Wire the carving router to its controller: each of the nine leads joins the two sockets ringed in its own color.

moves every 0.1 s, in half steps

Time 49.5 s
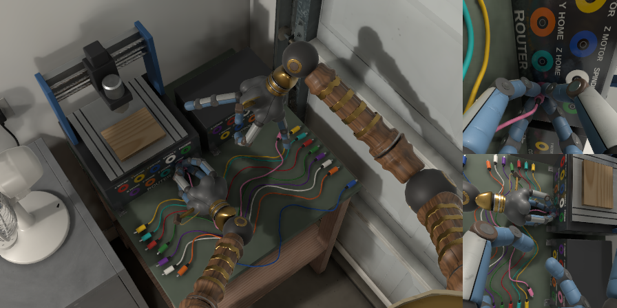C560 R496809445448584488501515599032t500474663i646500658m500526663r354500658e603786387 L456863447445522581433431473008t500514677i514502675m499487675r487501676e470799301

L480498520494504496500
L486500522497494499500
L486500522500494500500
hold
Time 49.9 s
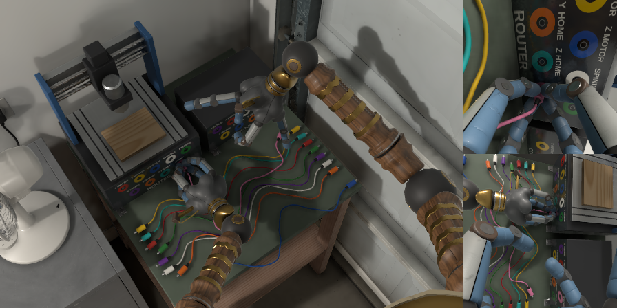C560 R496809445448584488501515599032t500474663i646500658m500526663r354500658e603786387 L456863447445525579432431474008t500514677i514502675m499487675r487501676e469799301

L483500521
hold
L484500518
L492498508500500500500
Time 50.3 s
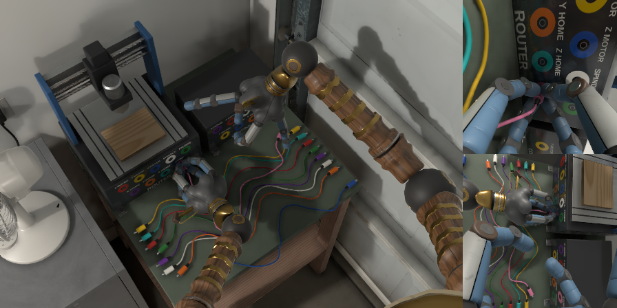C560 R495809445448584488501515599032t500474663i646500658m500526663r354500658e603786387 L456863447445525579432431474008t500514677i514502675m499487675r487501676e469799301

L500496496
L502496495
hold
hold
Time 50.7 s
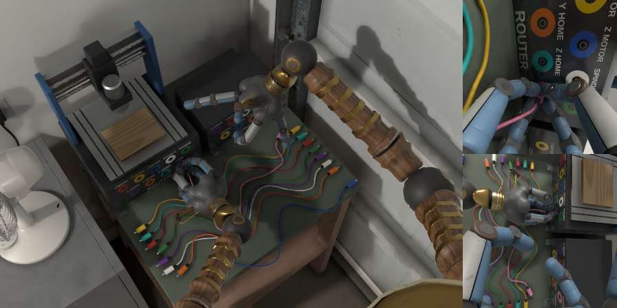C560 R495809446448584488501515599032t500474663i646500658m500526663r354500658e603786387 L456863446444525579432431474008t500514677i514502676m499486676r487501676e468800300

hold
L496498506
L491498510t500485491i480499488m501520487r520500487
Lt500495497i493500496m500507496r507500496
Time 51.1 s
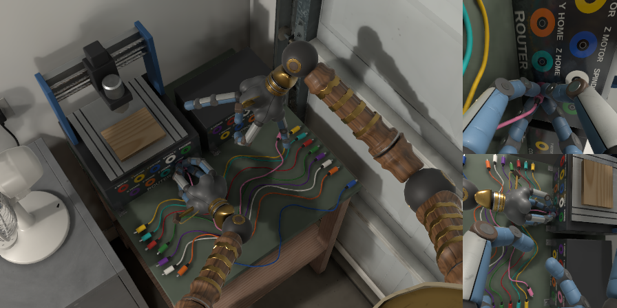C560 R495809445448584488501515599032t500474663i646500658m500526663r354500658e603786386 L456863447444525579432431474008t500514677i514502676m499486676r487500676e469800300

L494498507t500501500i501500500m500499500r499500500
L496498502t500501500i501500500m500499500r499500500
L498498496t500501500m500499500r499500500
L500498496r499500500
